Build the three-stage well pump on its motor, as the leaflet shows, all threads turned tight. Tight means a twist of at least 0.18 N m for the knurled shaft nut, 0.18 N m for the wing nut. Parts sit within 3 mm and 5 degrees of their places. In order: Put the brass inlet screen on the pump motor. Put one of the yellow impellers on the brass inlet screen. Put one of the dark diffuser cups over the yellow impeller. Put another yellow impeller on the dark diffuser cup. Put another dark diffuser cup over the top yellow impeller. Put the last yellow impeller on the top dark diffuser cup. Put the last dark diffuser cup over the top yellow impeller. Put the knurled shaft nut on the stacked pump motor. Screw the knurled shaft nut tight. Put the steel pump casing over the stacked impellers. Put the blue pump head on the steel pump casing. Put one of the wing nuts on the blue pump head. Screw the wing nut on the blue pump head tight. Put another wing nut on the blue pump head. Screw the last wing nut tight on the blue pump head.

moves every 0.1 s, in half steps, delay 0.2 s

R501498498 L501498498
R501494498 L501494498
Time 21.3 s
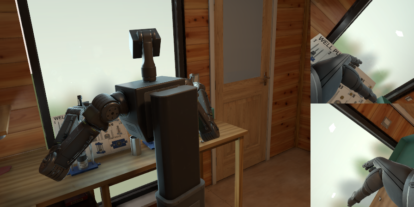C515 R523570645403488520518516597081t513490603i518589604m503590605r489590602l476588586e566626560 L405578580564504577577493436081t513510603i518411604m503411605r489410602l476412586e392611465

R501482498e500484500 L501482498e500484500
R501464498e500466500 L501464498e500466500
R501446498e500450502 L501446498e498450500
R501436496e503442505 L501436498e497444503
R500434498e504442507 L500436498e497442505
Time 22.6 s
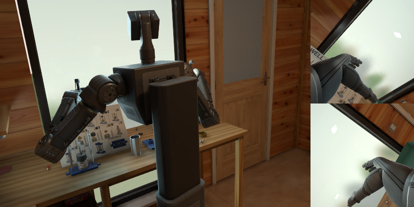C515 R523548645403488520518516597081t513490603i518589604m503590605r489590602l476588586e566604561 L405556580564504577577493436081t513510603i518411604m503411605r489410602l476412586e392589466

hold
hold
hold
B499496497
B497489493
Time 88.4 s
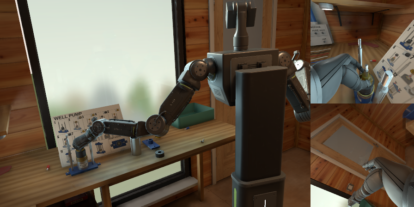C515 R687546638422488561560516579081t513490603i518589604m503590605r489590602l476588586e687602544 L390627545468577556587500550016t513481604i513442605m506463556r492464549l482466544e496593509

L513482476i500499500m500500502r500499503l501500501
L523470460t500505500i500495500m500500502r500500502l501500501
L532458445t500510500i500490500r500500502l501500501
L542444453500502500500t500515500i500485500l500500501
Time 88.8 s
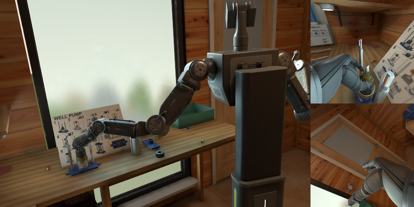C515 R687546639422488561560516579081t513490603i518589604m503590605r489590602l476588586e687602544 L391625543468577556587500550019t513483604i513438605m506464561r492466554l482467548e498593507

L555428479498506499500t500514500i500487500r500500501l500500501
L569422515498512499500e531502456
L583424548495516497500e529504466
L596436570493520497500e529506475
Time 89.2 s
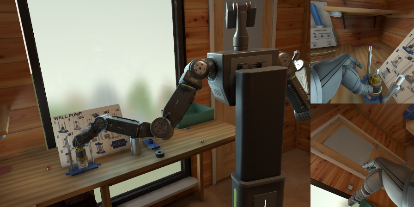C515 R687546638422488561560516579081t513490603i518589604m503590605r489590602l476588586e687602544 L398616537469577556587500549041t513497604i513423605m506464562r492466555l482467550e503594499

L605448580493522496500
L613462580493526496500
L621474577493526496500
L627488569491528496500e539512481
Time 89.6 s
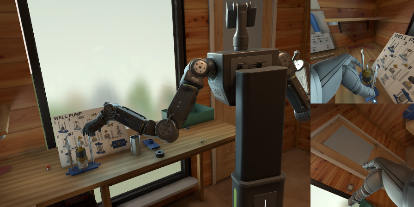C515 R687546638422488561560516579081t513490603i518589604m503590605r489590602l476588586e687602544 L413606547476579556592500540045t513500604i513422605m506464562r492466555l482467550e508595495

L631500562491528496500e544512475
L635512551491530496500e553510471
L636524538491530496500e563510469
L638534527491528496500e574508464
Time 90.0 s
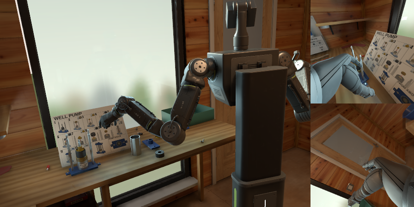C515 R687546638422488561560516579081t513490603i518589604m503590605r489590602l476588586e687602544 L433604558485583554597501526045t513500604i513422605m506464562r492466555l482467550e515598492

L635544516491528498500e583504460
L633554506491526498500e581488444
L629562499491526498500e566462423
L627570489493524497500e561448416
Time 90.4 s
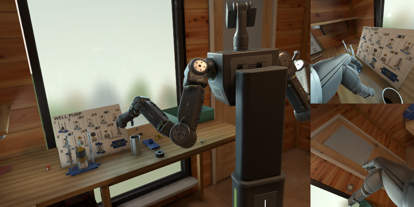C515 R687546638422488561560516579081t513490603i518589604m503590605r489590602l476588586e687602544 L453609562493585551599501513045t513500604i513422605m506464562r492466555l482467550e525599487

L621578482493522497500e571452428
L616586477493520497500e586462447
L610592478493520497500
L600596481493518497500
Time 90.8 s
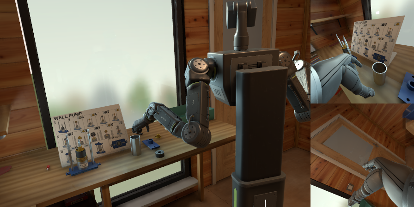C515 R687546638422488561560516579081t513490603i518589604m503590605r489590602l476588586e687602544 L476621561500588547600501498045t513500604i513422605m506464562r492466555l482467550e540591474

L585598486496514499500
L565590495498510499500e543494498
L540574505e515502503
L521550510
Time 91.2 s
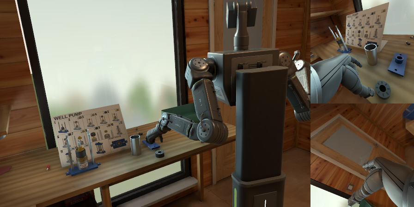C515 R688546638422488561560516579081t513490603i518589604m503590605r489590602l476588586e687602544 L492637558504590544599500489045t513500604i513422605m506464562r492466555l482467550e553589472

L508528508
L503512503500502500500
hold
L500500500
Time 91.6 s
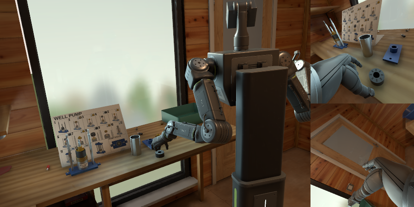C515 R687546638422488561560516579081t513490603i518589604m503590605r489590602l476588586e687602544 L496645559506590544599500488045t513500604i513422605m506464562r492466555l482467550e554590473

hold
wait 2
L496500499
L494502499
hold
